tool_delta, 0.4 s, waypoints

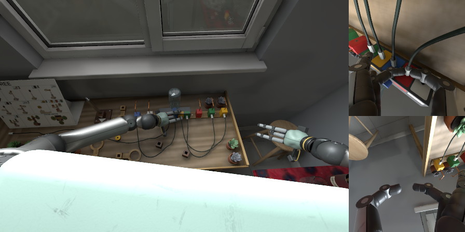R 503 620 254, -4 77 63, -99 -13 9, 21, tips 0 -20 129, 23 102 129, 0 19 130, -23 103 129. L -32 752 398, 43 77 48, -86 51 -5, 6, tips 0 15 129, 23 -78 146, 0 -9 131, -23 -78 146. Base. Camera 1556, 0 87 49, 100 0 0

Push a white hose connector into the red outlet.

R500500500t500500500i500500500m500500500r500500500 L502501500500500500494t500495497i500500500m500509495r500500500 B500500500
